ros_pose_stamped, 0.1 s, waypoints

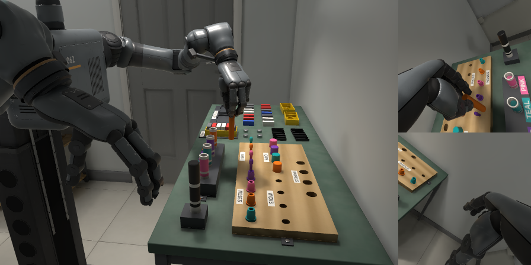R 407 -450 213, 0 0 -100, 100 0 0, 96, tips 17 -13 122, 29 106 123, 6 107 125, -18 107 121. L 536 16 180, 1 -1 -100, -54 84 -2, 6, tips 17 -34 123, 24 -58 124, 6 -56 124, -13 -42 57. Base. Camera 589 -787 412, -17 92 -34, 99 17 -3
right_pose: {position: {x: 0.4067, y: -0.4500, z: 0.2131}, orientation: {x: -0.707, y: -0.707, z: 0.000, w: 0.001}}
right_gripper: {position: 0.0960}
right_thumb: {thumb_x: 0.0168, thumb_y: -0.0127, thumb_z: 0.1219}
right_index: {index_x: 0.0291, index_y: 0.1060, index_z: 0.1235}
right_middle: {middle_x: 0.0056, middle_y: 0.1070, middle_z: 0.1246}
right_ring: {ring_x: -0.0180, ring_y: 0.1068, ring_z: 0.1211}
left_pose: {position: {x: 0.5364, y: 0.0155, z: 0.1796}, orientation: {x: -0.282, y: 0.959, z: -0.008, w: 0.004}}
left_gripper: {position: 0.0064}
left_thumb: {thumb_x: 0.0171, thumb_y: -0.0339, thumb_z: 0.1228}
left_index: {index_x: 0.0245, index_y: -0.0579, index_z: 0.1242}
left_middle: {middle_x: 0.0056, middle_y: -0.0557, middle_z: 0.1237}
left_ring: {ring_x: -0.0135, ring_y: -0.0419, ring_z: 0.0569}
base: {forward: 0.0000, left: 0.0000, turn_left: 0.000}

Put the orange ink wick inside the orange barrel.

right_pose: {position: {x: 0.4070, y: -0.4503, z: 0.2132}, orientation: {x: -0.707, y: -0.707, z: 0.000, w: 0.000}}
left_pose: {position: {x: 0.5108, y: 0.0614, z: 0.1825}, orientation: {x: -0.252, y: 0.968, z: -0.005, w: 0.001}}
left_gripper: {position: 0.0000}
left_thumb: {thumb_x: 0.0190, thumb_y: -0.0504, thumb_z: 0.1170}
left_index: {index_x: 0.0235, index_y: -0.0488, index_z: 0.1210}
left_middle: {middle_x: 0.0056, middle_y: -0.0478, middle_z: 0.1199}
left_ring: {ring_x: -0.0133, ring_y: -0.0413, ring_z: 0.0574}
